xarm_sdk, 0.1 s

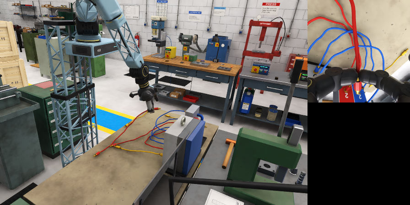R 556 -78 205, 21 33 -92, -36 90 24, 0, tips 0 -14 158, 30 94 176, 0 9 161, -30 95 176. Base. Camera 925 -1160 746, -29 87 -40, 94 34 5
arm.set_servo_cartesian([555.7, -77.9, 204.6, 165.6, 17.7, -162.7])
arm.set_gripper_position(0)
arm.move_thumb(0.0, -13.8, 158.1)
arm.move_index(30.3, 94.4, 175.9)
arm.move_middle(0.0, 9.2, 160.6)
arm.move_ring(-30.3, 95.1, 175.9)
base.move(0.0, 0.0, 0.0)

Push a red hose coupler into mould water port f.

arm.set_servo_cartesian([575.9, -113.0, 201.5, 164.1, 17.1, -171.6])
arm.move_thumb(0.0, -4.9, 153.0)
arm.move_index(30.3, 94.0, 176.1)
arm.move_middle(0.0, -5.7, 151.5)
arm.move_ring(-30.3, 94.7, 176.0)
base.move(0.1, 0.0, 0.0)
